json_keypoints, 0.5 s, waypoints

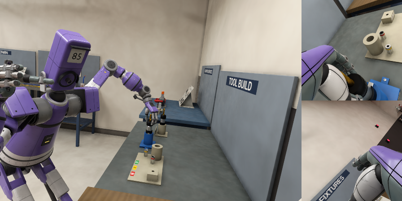R 458 -336 495, 92 39 10, 35 -89 28, 96, tips 15 -12 123, 21 106 124, 4 106 125, -13 107 122. L 364 528 166, 0 -1 -100, -94 34 0, 39, tips 15 -20 125, 24 -74 126, 6 -74 125, -10 -40 66. Base. Camera 915 -634 550, -43 89 -18, 89 45 10
{"right": {"points": [347.8, -383.1, 483.3, 437.3, -284.3, 479.0, 478.1, -388.1, 511.0], "thumb": [14.9, -11.9, 123.1], "index": [21.1, 105.6, 124.2], "middle": [3.9, 106.2, 125.3], "ring": [-12.6, 106.7, 121.6]}, "left": {"points": [364.1, 529.0, 286.3, 336.1, 538.4, 166.3, 391.8, 518.2, 166.3], "thumb": [15.3, -19.6, 124.6], "index": [24.2, -73.9, 125.9], "middle": [6.0, -73.7, 124.9], "ring": [-10.0, -40.3, 65.7]}, "base": [0.0, 0.0, 0.000]}

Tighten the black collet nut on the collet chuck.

{"right": {"points": [347.8, -383.2, 483.3, 437.2, -284.4, 479.0, 478.1, -388.2, 511.0]}, "left": {"points": [364.5, 528.3, 286.1, 349.0, 542.3, 166.1, 379.5, 513.3, 166.2], "thumb": [16.5, -39.2, 120.2], "index": [22.5, -60.6, 122.7], "middle": [6.0, -64.6, 122.6], "ring": [-10.0, -40.3, 60.4]}}
